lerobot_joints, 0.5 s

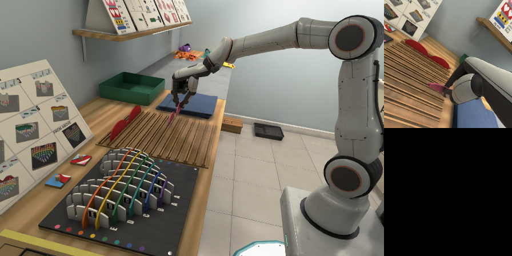R joints 34 14 97 26 44 -68, 651 -275 921, 10 0 -99, 99 -2 10, 0, tips 21 58 176, 23 77 178, 9 62 92, -14 59 81, -31 59 74. Torso joints 354. Base. Camera 407 641 1302, 17 -87 -46, -96 -25 12
{"j1.pos": 34.2, "j2.pos": 14.1, "j3.pos": 96.9, "j4.pos": 26.4, "j5.pos": 43.6, "j6.pos": -68.5, "grip.pos": 0, "thumb_x.pos": 21.4, "thumb_y.pos": 57.6, "thumb_z.pos": 175.9, "index_x.pos": 23.2, "index_y.pos": 77.4, "index_z.pos": 177.5, "middle_x.pos": 9.3, "middle_y.pos": 62.1, "middle_z.pos": 91.6, "ring_x.pos": -14.1, "ring_y.pos": 58.5, "ring_z.pos": 81.5, "little_x.pos": -30.6, "little_y.pos": 58.8, "little_z.pos": 73.6, "t1.pos": 354.1, "forward.pos": 0.0, "left.pos": 0.0, "turn_left.pos": 0.0}

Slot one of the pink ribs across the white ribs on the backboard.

{"j1.pos": 24.3, "j2.pos": 9.1, "j3.pos": 96.7, "j4.pos": 15.1, "j5.pos": 43.4, "j6.pos": -50.3, "grip.pos": 0, "thumb_x.pos": 22.9, "thumb_y.pos": 69.7, "thumb_z.pos": 171.5, "index_x.pos": 25.3, "index_y.pos": 64.9, "index_z.pos": 172.9, "middle_x.pos": 9.3, "middle_y.pos": 64.0, "middle_z.pos": 88.9, "ring_x.pos": -14.7, "ring_y.pos": 61.0, "ring_z.pos": 79.8, "little_x.pos": -30.2, "little_y.pos": 59.0, "little_z.pos": 72.6, "t1.pos": 354.0, "forward.pos": 0.0, "left.pos": 0.1, "turn_left.pos": 0.0}
